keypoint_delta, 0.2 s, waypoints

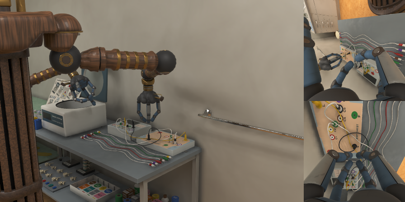R -27 583 1900, 0 100 -1, -100 0 -3, 22, tips 0 -21 179, 21 0 179, 0 21 179, -21 0 179. L -401 476 1976, 52 70 -49, -85 50 -17, 12, tips 0 16 163, 146 0 157, 0 -16 163, -146 0 158. Base. Camera 755, 0 24 97, 100 1 0

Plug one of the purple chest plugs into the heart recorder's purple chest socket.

R500500500496501500505501500t500500500i500500500m500500500r500500500 L500500500450530490550472510t500538518i484500512m500460518r516500512 B500500500
